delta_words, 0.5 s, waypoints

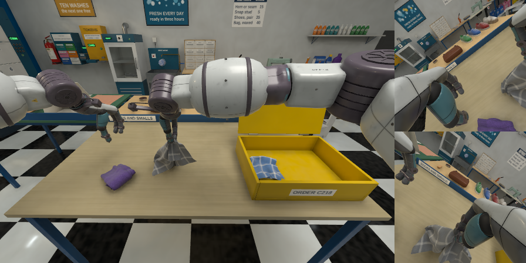R -110 348 523, 1 100 1, -1 -1 100, 0, tips 21 47 154, 34 61 155, 7 61 155. L -359 341 539, -1 100 0, -12 0 -99, 46, tips 21 -25 153, 34 -91 155, 9 -90 154. Base. Head 0 32. Camera 520, 0 52 85, 100 0 0

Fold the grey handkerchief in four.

R right 84 down 67 away 1 tipaway 0t503527490i496488495m500488493 L right 43 down 19 near 5 cw 2 open 1t500500500i500500500m500500500 B500500500 E500500
